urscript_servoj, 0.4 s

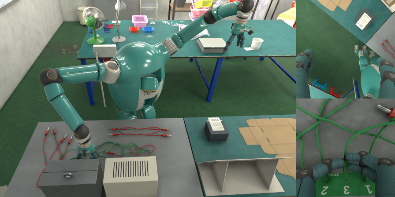R joints 83 115 -114 116 87 -42 -40, 268 -537 46, 7 -4 -100, 54 84 1, 2, tips 0 -10 129, 12 8 129, -12 10 131. L joints 154 84 -112 79 -57 115 -66, 398 382 522, 0 0 -100, 0 -100 0, 126, tips 0 75 145, 12 -74 147, -12 -74 147. Torso joints 472. Base. Camera 947 -673 1052, -59 47 -65, 61 79 2
servoj([1.4420, 2.0062, -1.9970, 2.0274, 1.5192, -0.7340, -0.6945]) # right
rq_move(250) # right
set_thumb([0.000, -0.010, 0.129]) # right
set_index([0.012, 0.008, 0.129]) # right
set_middle([-0.012, 0.010, 0.131]) # right
servoj([2.6924, 1.4659, -1.9575, 1.3715, -0.9970, 2.0101, -1.1572]) # left
rq_move(0) # left
set_thumb([0.000, 0.075, 0.145]) # left
set_index([0.012, -0.074, 0.147]) # left
set_middle([-0.012, -0.074, 0.147]) # left
set_torso([0.472])
set_base([0.000, 0.000, 0.0000])

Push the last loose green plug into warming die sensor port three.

servoj([1.4302, 1.9764, -2.0034, 1.9993, 1.5181, -0.7121, -0.6906]) # right
rq_move(255) # right
set_thumb([0.000, 0.014, 0.109]) # right
set_index([0.012, -0.010, 0.117]) # right
set_middle([-0.012, -0.013, 0.116]) # right
servoj([2.6916, 1.4650, -1.9579, 1.3707, -0.9968, 2.0099, -1.1577]) # left
